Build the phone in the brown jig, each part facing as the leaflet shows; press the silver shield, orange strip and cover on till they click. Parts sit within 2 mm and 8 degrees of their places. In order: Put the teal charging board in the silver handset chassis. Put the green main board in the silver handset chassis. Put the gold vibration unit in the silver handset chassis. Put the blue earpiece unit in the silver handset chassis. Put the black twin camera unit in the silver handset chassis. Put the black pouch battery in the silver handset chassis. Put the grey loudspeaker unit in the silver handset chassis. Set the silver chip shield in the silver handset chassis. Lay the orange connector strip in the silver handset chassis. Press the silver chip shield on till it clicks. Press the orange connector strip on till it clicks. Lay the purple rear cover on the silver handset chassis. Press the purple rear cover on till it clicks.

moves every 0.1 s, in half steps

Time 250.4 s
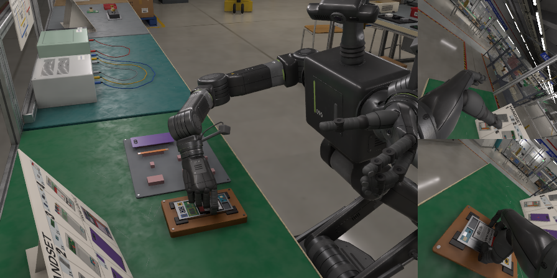C528 R499660452508600498530496405025t516519606i516575608m507544565r490542558l478541553e504617551 L549569373404515476475489596096t515512623i521394624m504394625r487393622l472396602e633619386

hold
hold
hold
Rt500502500i500498500
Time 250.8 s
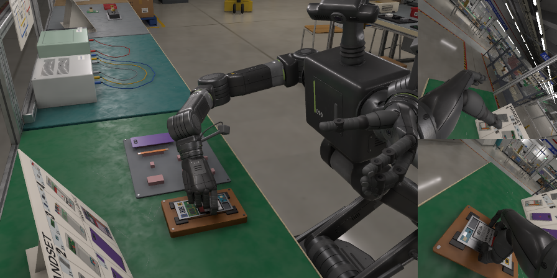C528 R499660452509600500530497405025t516519606i516575608m507544565r490542558l478541553e504616550 L549569373404515476475489596096t515512623i521394624m504394625r487393622l472396602e633619386

Rt500500501i500499500
Rt499499500i500501500
Rt499498501i500502500
Rt499497501i500503500
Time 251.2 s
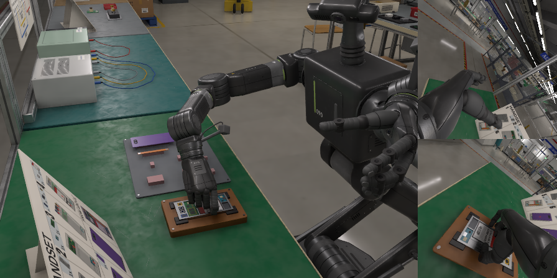C528 R499660452509600500530497405026t515519606i516576608m507544565r490542558l478541553e504616550 L549569373404515476475489596096t515512623i521394624m504394625r487393622l472396602e633619386

Rt500497501
Rt500496501
hold
R500496503t500497501
R500490503t501497501
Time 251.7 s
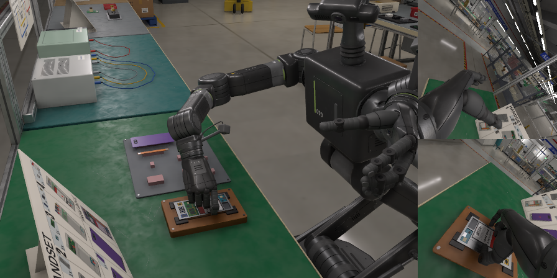C528 R499659452509600500530497405030t515516607i516578608m507544565r490542558l478541553e504616550 L549569373404515476475489596096t515512623i521394624m504394625r487393622l472396602e633619386

R497480508499500501500
R492470515500500506500t500499500i499501500m500500501r500500501l500500501
R486470521500500508500t500501500m500500505r500498503l500499504
R484478523500500508500m500500506r500497504
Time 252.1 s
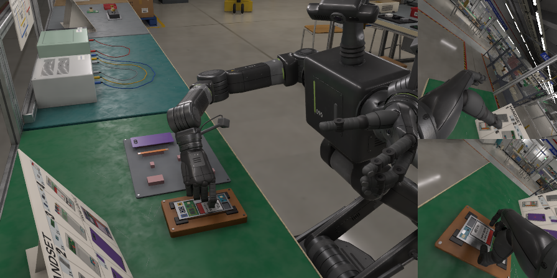C528 R497655455505600500530498405031t516515608i516579608m507543568r490541560l478540555e503614552 L549569373404515476475489596096t515512623i521394624m504394625r487393622l472396602e633619386

R486488521500500506500m500500506r500498503l500500503
R491492514r500500502l500500502
R497494508500500503500m499500503r500500502
R498496504r500500502
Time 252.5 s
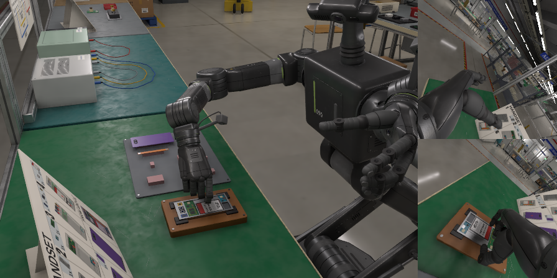C528 R495654457503600500530499405031t516515608i516579608m506543574r490539564l478540558e502613554 L549569373404515476475489596096t515512623i521394624m504394625r487393622l472396602e633619386

Rm500500501r500500502l501500501
hold
Rr500501501
R501498504t500502499i500497500r500501501l500499501
R501498510500506500500t501507499i501491500
R499498517500516500500t501511499i501489500e495490524
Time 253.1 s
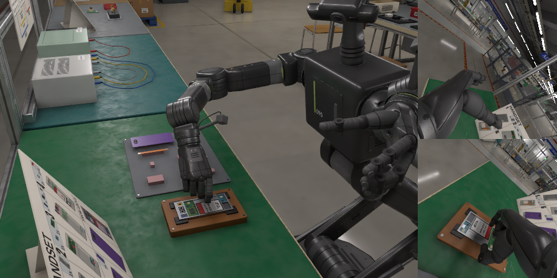C528 R495654457503600500529499404026t516518607i516575608m506543574r490540566l479539560e502613555 L549569373404515476475489596096t515512623i521394624m504394625r487393622l472396602e633619386

R499500525500528500500t500503499i500497499e493486539
R499500534500536500500t500509497i501492496m500500498r500500498l501500498e491482549
R500500538500540500500t500499500i500497500m499500500r500500501l501500500
R500500538500542500500t500499500i500498501m500500501r500500501
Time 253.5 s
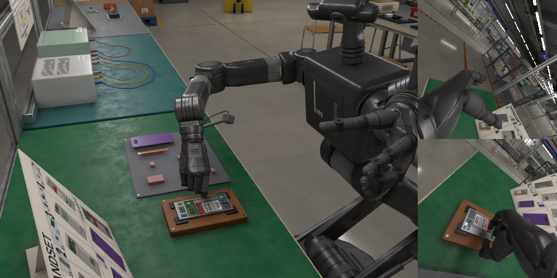C528 R494654463502600500508499400013t517527606i518566606m506543573r490540565l479539559e500610564 L549569373404515476475489596096t515512623i521394624m504394625r487393622l472396602e633619386

R500498538499542501500t501499500i500500501m500500501r500500501l500500501
R500500538499542501500t501509497i502491496m500500498r500500498l500500499
R500500538500542500500t500501500i500501500m500501500r499500500l499500500
R499500537500544500500t500500501m500500501r500500501l500500501
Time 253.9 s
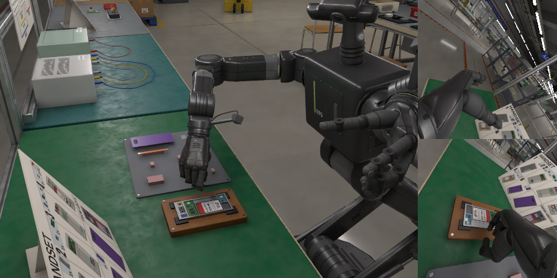C528 R494655469501600498480499402008t517530605i518562605m506544573r490540565l479539559e500607573 L549569373404515476475489596096t515512623i521394624m504394625r487393622l472396602e633619386

R497500538500544500500t500497502i499505502r500500501l500500501
R497500538500542500500e502486526
R500500538501542499500
R500498538501542499500
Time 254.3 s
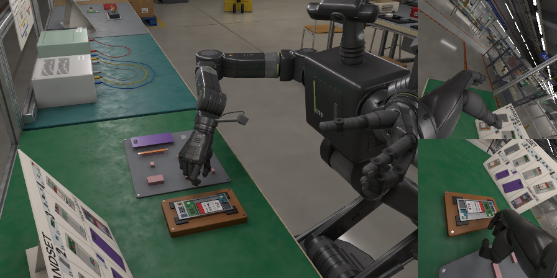C528 R493655476501600498454499411013t517527607i518567607m506543574r490540566l478539560e500605578 L549569373404515476475489596096t515512623i521394624m504394625r487393622l472396602e633619386

R500500538500542500500
R497500538501542501500
R500500538501542501500
R500500538503542500500
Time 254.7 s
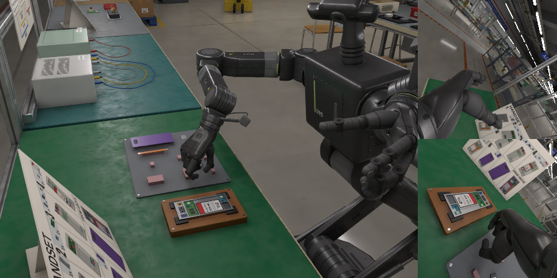C528 R493655482500600498434499425013t517527607i518567607m506543574r490540566l478539560e501605581 L549569373404515476475489596096t515512623i521394624m504394625r487393622l472396602e633619386

R500500538501542499500
R497500538500542500500e500494500
R497500538500542500500
R497500538501542501500
